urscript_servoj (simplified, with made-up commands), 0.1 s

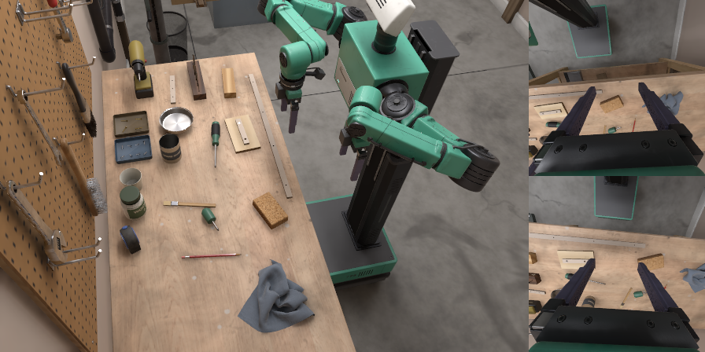R joints 108 18 -82 118 112 -94 102, 327 47 1126, 0 0 -100, 0 100 0, 80. L joints 69 114 -41 141 -61 102 -146, 211 255 1137, 0 0 -100, 0 100 0, 80. Torso joints 823. Camera 648 963 2134, -16 -57 -80, -97 23 3
right: servoj([1.8852, 0.3116, -1.4232, 2.0535, 1.9497, -1.6424, 1.7775])
right: rq_move(0)
left: servoj([1.2118, 1.9883, -0.7111, 2.4557, -1.0613, 1.7791, -2.5568])
left: rq_move(0)
set_torso([0.823])

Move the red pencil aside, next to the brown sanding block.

right: servoj([1.8946, 0.3080, -1.4150, 2.0426, 1.9628, -1.6497, 1.7747])
left: servoj([1.1976, 1.9774, -0.6766, 2.4418, -1.0463, 1.7947, -2.5505])
set_torso([0.794])
